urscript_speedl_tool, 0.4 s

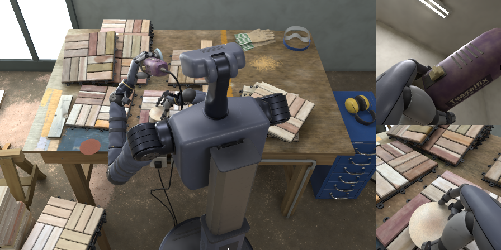R -130 1307 1247, -50 85 -18, -32 1 95, 52, tips 15 2 124, 16 91 125, 7 45 63, -10 42 56, -22 42 51. L -125 954 1186, 92 -10 37, 23 91 -35, 44, tips 18 -8 126, 20 -69 124, 4 -63 124, -12 -67 121, -27 -75 109. Base. Camera 1380, 0 75 66, 100 -1 0

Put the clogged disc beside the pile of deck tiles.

speedl(in_tool([0.024, -0.002, -0.041, 0.00, 0.00, 0.00]), a=5) # right
rq_move(158) # right
set_thumb([0.000, 0.000, 0.000]) # right
set_index([0.000, 0.000, 0.000]) # right
set_middle([0.000, 0.000, 0.000]) # right
set_ring([0.000, 0.000, 0.000]) # right
set_little([0.000, 0.000, 0.000]) # right
speedl(in_tool([0.000, 0.000, 0.000, 0.00, 0.00, 0.00]), a=5) # left
rq_move(180) # left
set_thumb([0.004, -0.001, -0.002]) # left
set_index([0.000, 0.000, 0.000]) # left
set_middle([0.000, 0.000, 0.000]) # left
set_ring([0.000, 0.000, 0.000]) # left
set_little([0.000, 0.000, 0.000]) # left
set_base([0.000, 0.000, 0.000])
